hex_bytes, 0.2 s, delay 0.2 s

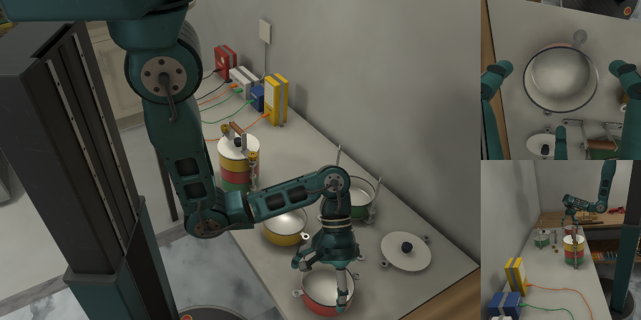R 175 778 480, 0 100 0, -13 0 99, 141, tips 0 -79 152, 69 40 153, -68 39 152. Base. Camera 860, -2 66 75, 100 4 0

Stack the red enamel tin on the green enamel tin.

7FD7FC8F08008008003648008078077E17EC8018227F1801800800800
